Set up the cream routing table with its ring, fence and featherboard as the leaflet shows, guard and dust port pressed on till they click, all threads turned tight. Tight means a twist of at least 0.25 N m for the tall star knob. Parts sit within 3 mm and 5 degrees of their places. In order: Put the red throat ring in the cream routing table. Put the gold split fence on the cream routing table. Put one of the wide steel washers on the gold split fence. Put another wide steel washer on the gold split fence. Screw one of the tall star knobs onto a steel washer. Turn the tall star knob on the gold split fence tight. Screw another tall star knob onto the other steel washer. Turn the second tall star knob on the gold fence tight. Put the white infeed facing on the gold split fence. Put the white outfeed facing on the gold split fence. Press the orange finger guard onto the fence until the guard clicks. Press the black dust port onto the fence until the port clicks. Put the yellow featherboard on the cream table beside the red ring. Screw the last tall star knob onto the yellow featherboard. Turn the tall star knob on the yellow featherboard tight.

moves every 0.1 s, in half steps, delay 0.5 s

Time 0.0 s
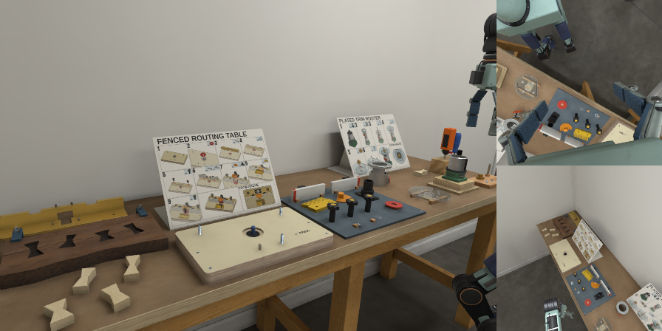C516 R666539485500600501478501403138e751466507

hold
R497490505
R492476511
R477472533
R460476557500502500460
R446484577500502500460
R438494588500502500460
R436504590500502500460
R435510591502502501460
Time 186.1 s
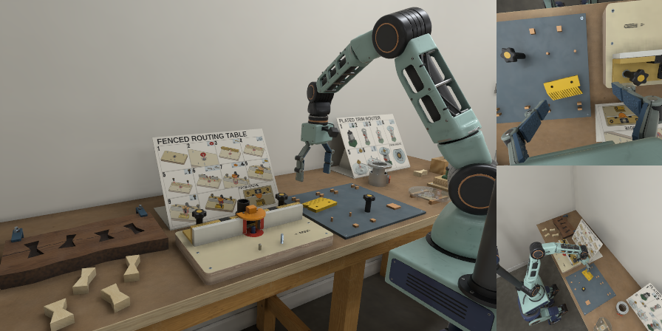C516 R560588522500600500424500435134e582480444

R502526501
hold
hold
hold
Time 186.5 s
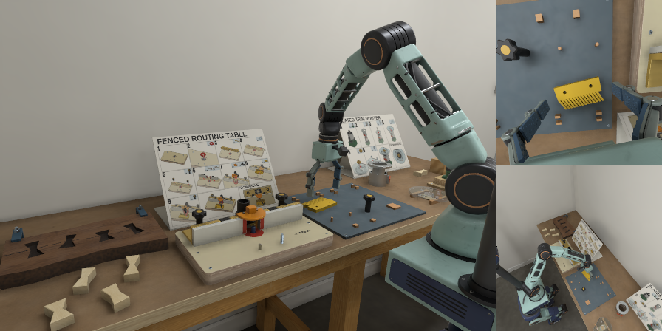C516 R570605528500600499423500436134e580486455

hold
R497510500
R496520502502502501500
R499524502
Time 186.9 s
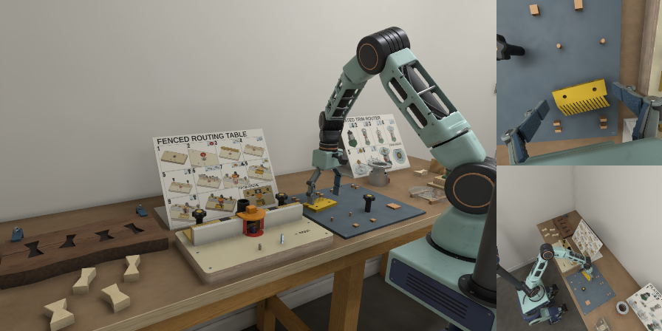C516 R570610528500600500423500436134e579488458

R502522501
R500514500
hold
hold
R500500500500500500474
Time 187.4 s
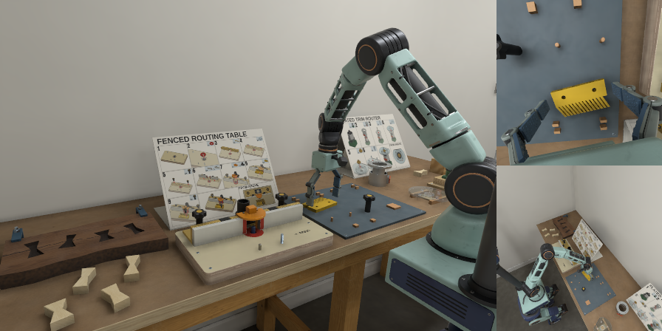C516 R570612528500600500423500436134e578489459

hold
hold
hold
hold
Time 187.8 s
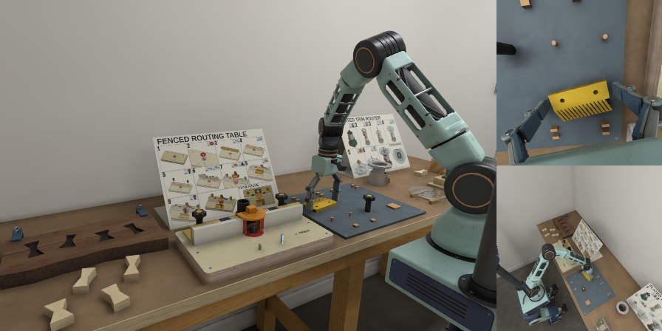C516 R570615529500600500423500437134e577490460

hold
hold
hold
R500484500
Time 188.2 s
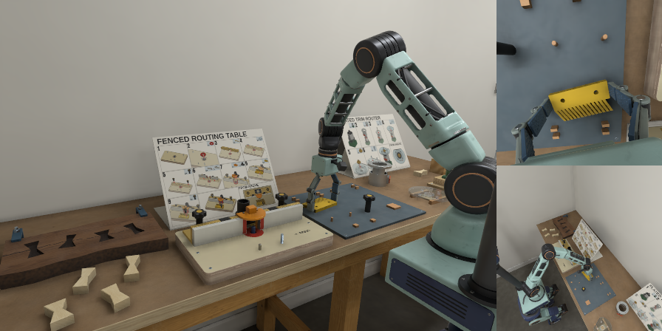C516 R570615529500600500423500437120e577490460

R498462499
R494436491
R486420478e512466452
R474418460500502500500
R464426443498504499500
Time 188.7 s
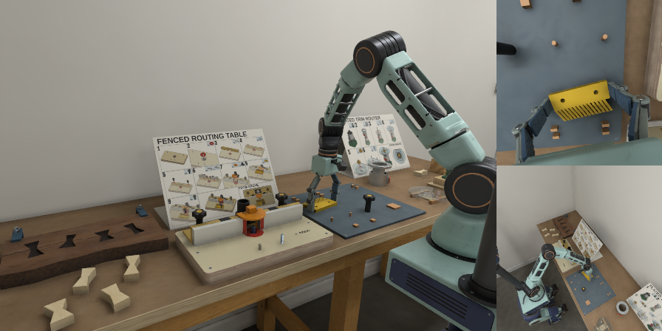C516 R570615529500600500423500437119e577490460

R456442430498504499500
R451458421498504499500
R446472413498504499500
R446484413498504499500
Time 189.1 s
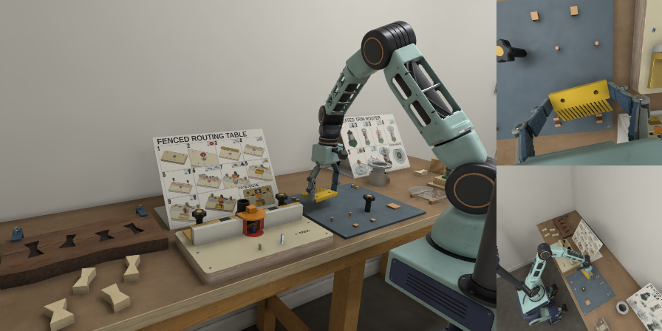C516 R568603526499600501423500437119e580484453

R445492412499504502500
R445496412499504502500
R446498410498506499500
R444500409498506499500
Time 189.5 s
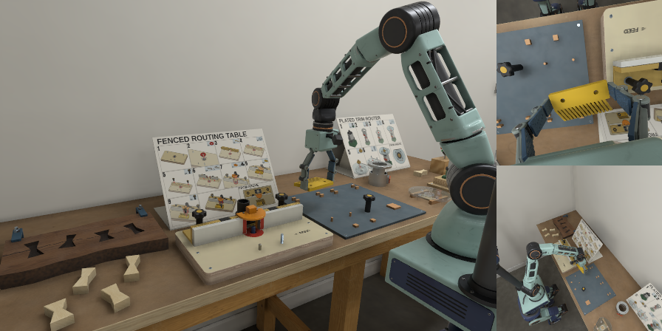C516 R559589512500600501421501439119e584477439

R444500409499504502500
R444500409499504502500e500498466
R444500409499504502500e493502465
R444502409500504500500
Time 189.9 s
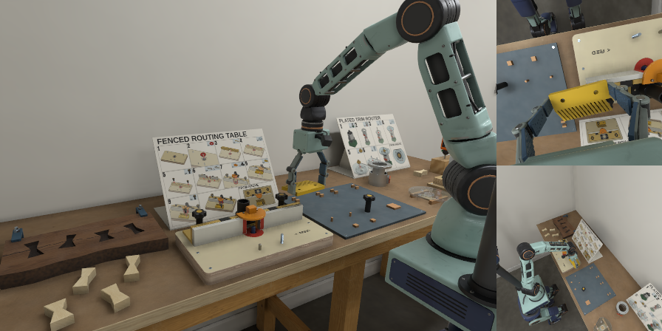C516 R546587493500600501419501442119e588473429

R448510411498504499500
R449522417497504500500
R459538437499504502500
R474552454
